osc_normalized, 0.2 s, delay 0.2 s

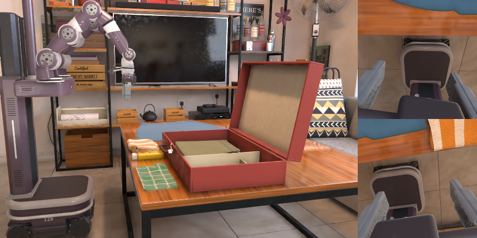R 434 -199 244, -8 -1 -100, 4 -100 0, 94. L 445 55 253, -13 2 -99, -17 -98 0, 94. Base. Camera 344 -1824 423, 22 96 -18, 97 -23 0

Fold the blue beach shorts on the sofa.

[0.058, 0.028, -0.062, -0.002, -0.010, -0.194, -0.87, 0.067, 0.078, -0.066, 0.010, -0.013, 0.206, -0.87, 0.000, 0.000, 0.000]
